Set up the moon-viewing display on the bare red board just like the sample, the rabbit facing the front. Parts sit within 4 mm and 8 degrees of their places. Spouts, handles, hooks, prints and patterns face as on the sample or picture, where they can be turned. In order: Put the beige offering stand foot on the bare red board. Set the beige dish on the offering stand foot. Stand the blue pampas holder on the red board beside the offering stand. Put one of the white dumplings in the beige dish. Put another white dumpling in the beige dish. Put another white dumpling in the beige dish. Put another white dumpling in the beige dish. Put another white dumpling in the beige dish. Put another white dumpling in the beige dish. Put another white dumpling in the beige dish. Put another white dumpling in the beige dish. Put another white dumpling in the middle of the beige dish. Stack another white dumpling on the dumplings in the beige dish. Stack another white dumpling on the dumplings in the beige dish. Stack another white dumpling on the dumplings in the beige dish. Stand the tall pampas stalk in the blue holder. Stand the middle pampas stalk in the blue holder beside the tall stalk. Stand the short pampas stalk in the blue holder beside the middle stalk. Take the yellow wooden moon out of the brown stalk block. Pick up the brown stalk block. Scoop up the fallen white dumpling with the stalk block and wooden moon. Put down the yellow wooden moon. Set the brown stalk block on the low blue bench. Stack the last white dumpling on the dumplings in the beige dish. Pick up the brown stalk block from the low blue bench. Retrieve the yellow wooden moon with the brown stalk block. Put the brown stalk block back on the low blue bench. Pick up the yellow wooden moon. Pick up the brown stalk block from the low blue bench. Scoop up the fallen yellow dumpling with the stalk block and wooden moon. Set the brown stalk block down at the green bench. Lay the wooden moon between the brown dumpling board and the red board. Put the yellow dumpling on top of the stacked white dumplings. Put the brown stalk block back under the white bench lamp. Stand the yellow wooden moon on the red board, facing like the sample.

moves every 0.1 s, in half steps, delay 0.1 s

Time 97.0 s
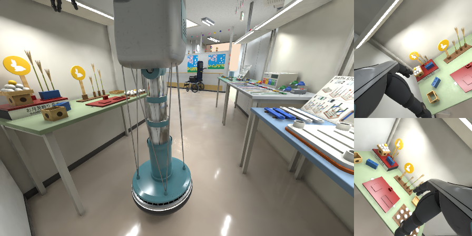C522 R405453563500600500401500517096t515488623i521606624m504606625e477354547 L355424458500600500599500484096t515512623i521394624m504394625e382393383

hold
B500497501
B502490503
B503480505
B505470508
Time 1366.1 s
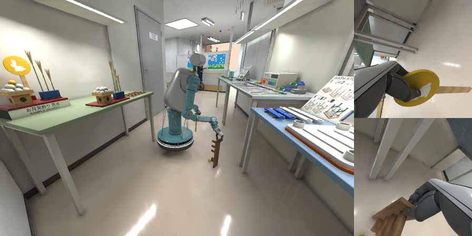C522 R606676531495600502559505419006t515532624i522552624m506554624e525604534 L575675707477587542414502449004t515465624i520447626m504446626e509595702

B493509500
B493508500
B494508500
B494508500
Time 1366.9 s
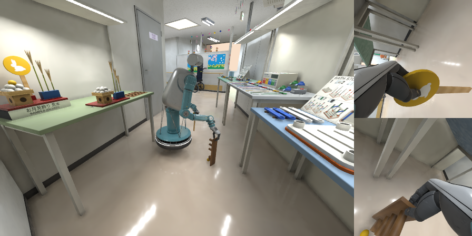C522 R600676538495600502559505419006t515532624i520553625m504554624e520604541 L569675714477587542414502449004t515465624i520447626m504446626e503595709

B495506500
B495506500
B496506500
B496505500
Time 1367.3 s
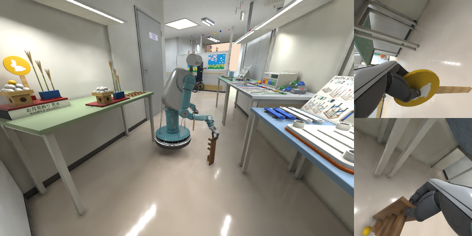C522 R598676541495600502559505419006t515532624i520553625m504554624e517604544 L567675717477587542414502449004t515465624i520447626m504446626e501595711

B496505500
B497504500
B497504500
B497504500
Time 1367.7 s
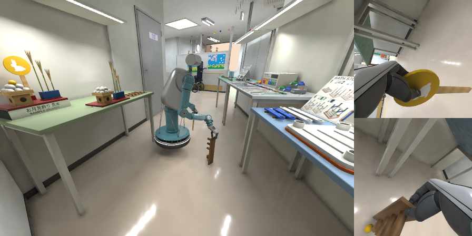C522 R597676543495600502559504419006t515532624i520553625m504554624e516604546 L565675719477587542414502449004t515465624i520447626m504446626e499595713

B497503500
B498503500
B498502500
Rt504531487 B498502500
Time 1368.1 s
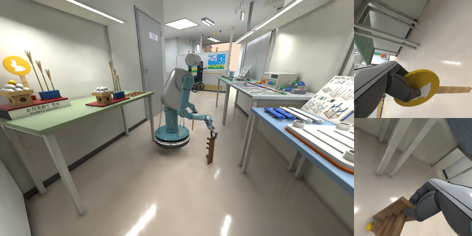C522 R596676544495600502559505419006t515532624i520553625m504554624e514604547 L564675720477587542414502449004t515465624i520447626m504446626e498595715

hold
B499502500
hold
hold
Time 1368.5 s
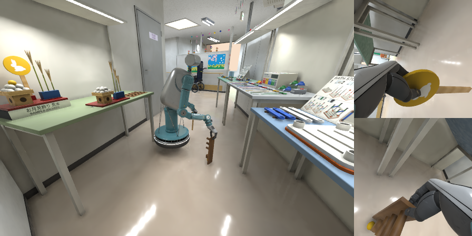C522 R595676545495600502559505419006t514532624i520553625m504554624e514604548 L564675721476587542414502449004t515465624i520447626m504446626e498595716

hold
hold
hold
R500500500
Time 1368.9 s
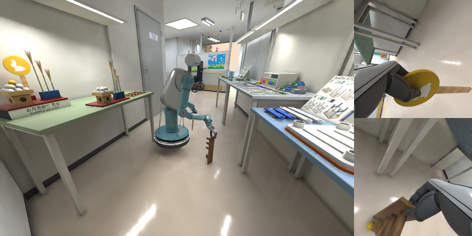C522 R595676545495600502559505419006t514532624i520553625m504554624e514604548 L564675721477587542414502449004t515465624i520447626m504446626e497595716

Li500510496m500506496
R500502500
hold
hold
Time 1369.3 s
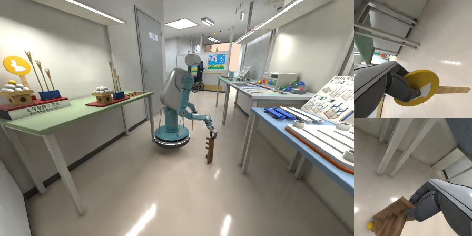C522 R595676545495600502559505419006t514532624i520553625m504554624e514604548 L564675721476587542414502449004t515465624i521447626m504446625e497595716

hold
Rt503524491i500483492m500495498
Rt502518494i500487494m500497499
Rt501514496i501490496m500498500
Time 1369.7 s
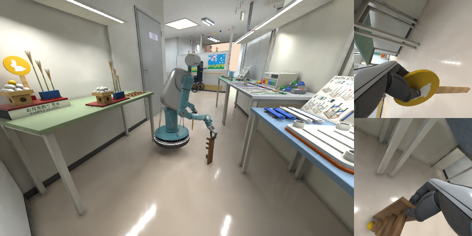C522 R595676545495600502559505419007t514532624i518553625m504554624e514604548 L564675721477587542414502449004t515465624i521447626m504446625e497595716

Rt502511497i502491497m500499500
Rt501509497i500493497
Rt501508498i500495498m500499499
R500500500t501507498i499496498
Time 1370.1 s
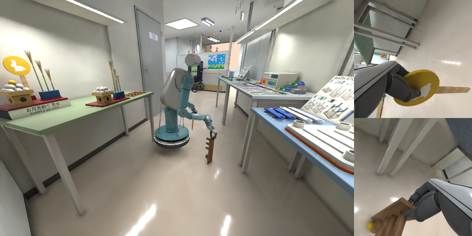C522 R595676545495600502559505419008t513531624i521553625m504555625e514604548 L564675721476587542414502449004t515465624i521447626m504446625e497595716

R500502500t501506499
Ri500497499m501500500
R500504500
hold
R498506500t502505499i500497499
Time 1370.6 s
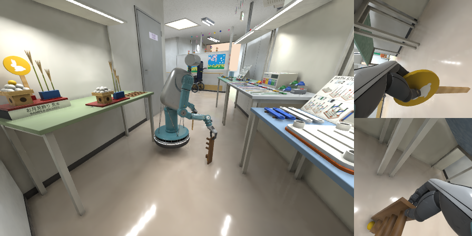C522 R595677545496600502559504419009t514531625i521553625m505556625e514604549 L563675721477587542414502449004t515465624i521447626m504446625e497595716

Rm499499500
R498506500
hold
hold
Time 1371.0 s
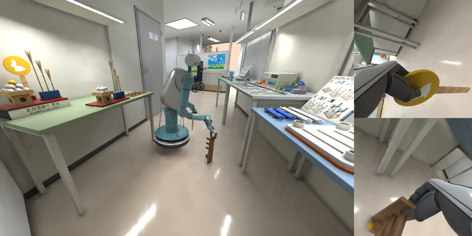C522 R595677545495600502559505419009t515531625i522554625m504556625e514605549 L563675721477587542414502449004t515465624i521447626m504446625e497595716

hold
R498504500t501512496i499493497m501497498
Rt502523492i498486494m501494497
Rt503532486i498480490m501490495
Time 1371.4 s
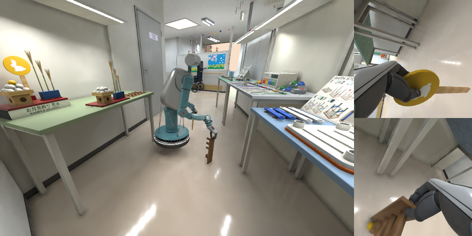C522 R595677545496600502559505419007t515532624i521553625m505555625e514605549 L563675721477587542414502449004t515465624i521447626m504446625e497595716

hold
Ri499479490
hold
hold
hold
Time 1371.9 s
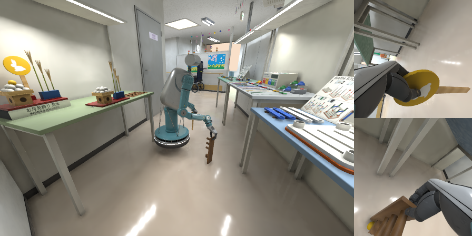C522 R595677545496600502559504419006t514533624i521553625m505555625e514605549 L563675721477587542414502449004t515465624i521447626m504446625e497595716

hold
hold
hold
hold
